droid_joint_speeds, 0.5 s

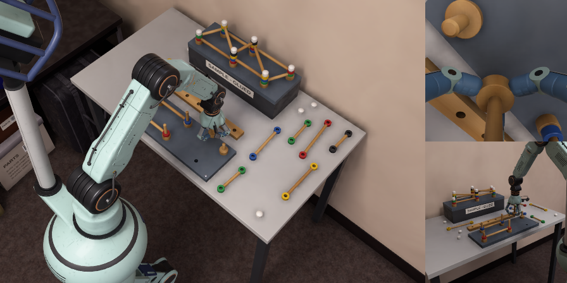R joints -2 36 103 0 33 -114, 486 18 63, 1 0 -100, -44 90 0, 28, tips 0 -23 132, 19 11 132, -19 10 132. Torso joints 288. Base. Camera -245 -716 1576, 39 39 -83, 70 -71 -1

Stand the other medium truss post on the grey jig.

[0.06, -0.25, 0.67, -0.02, -0.42, 0.67, 0.91, 0.000, 0.000, 0.000, 0.000, 0.000, 0.000, 0.000, 0.000, 0.000, 0.000, 0.000, 0.000, 0.000]
